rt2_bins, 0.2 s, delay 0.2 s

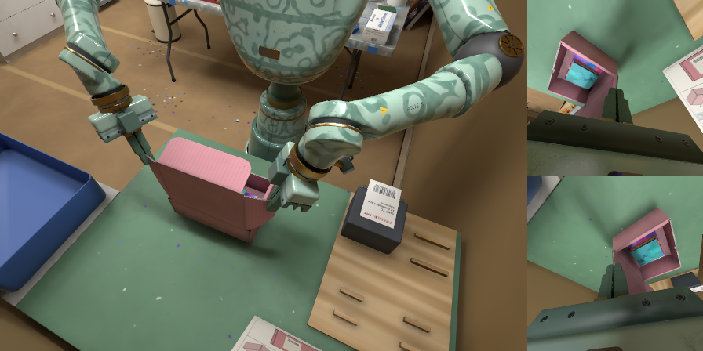R 531 -121 1000, 17 35 -92, -93 38 -3, 2. L 523 177 1001, 21 -33 -92, 89 45 4, 2. Base. Camera 779 269 1474, -53 -23 -81, -42 91 1

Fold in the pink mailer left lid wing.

0 118 137 126 133 123 74 255 120 119 127 124 124 182 254 128 128 128
